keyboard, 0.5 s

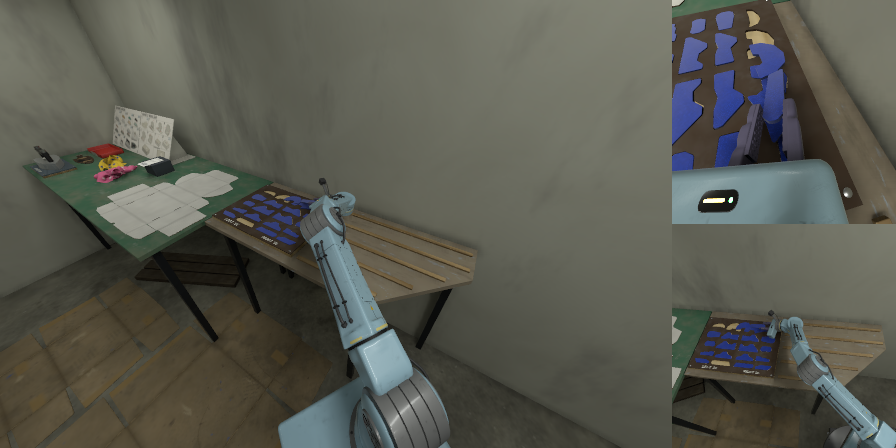R -97 556 890, -67 33 67, 66 -14 74, 23. Head -26 38. Camera 620, 0 62 79, 100 0 0

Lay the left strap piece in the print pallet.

> a15 f1 w3 e2 x6
